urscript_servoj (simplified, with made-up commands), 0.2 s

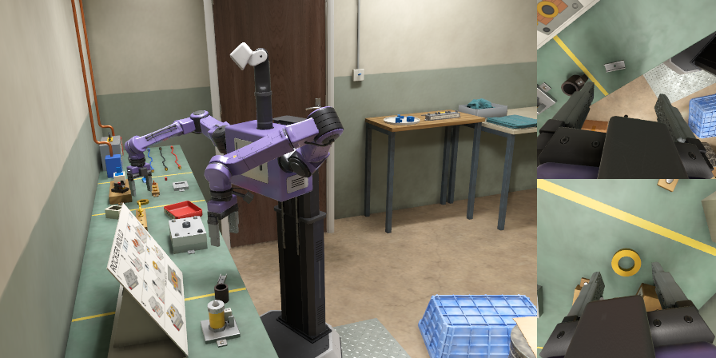R joints 66 109 104 109 -57 -94 -67, 355 -556 61, 0 0 -100, 99 11 0, 74. L joints 152 47 26 116 -36 -79 -7, 462 269 142, 0 0 -100, -93 -37 0, 94. Torso joints 732. Base. Camera 1205 1410 755, -60 -74 -31, -77 64 -4
right: servoj([1.1545, 1.8986, 1.8183, 1.9014, -0.9972, -1.6458, -1.1698])
right: rq_move(55)
left: servoj([2.6579, 0.8269, 0.4478, 2.0197, -0.6361, -1.3791, -0.1181])
left: rq_move(1)
set_torso([0.732])
set_base([0.000, 0.000, 0.0000])

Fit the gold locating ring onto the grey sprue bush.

right: servoj([1.1494, 1.8885, 1.7879, 1.8921, -1.0263, -1.6029, -1.1890])
left: servoj([2.6571, 0.8259, 0.4485, 2.0191, -0.6356, -1.3790, -0.1180])
left: rq_move(0)
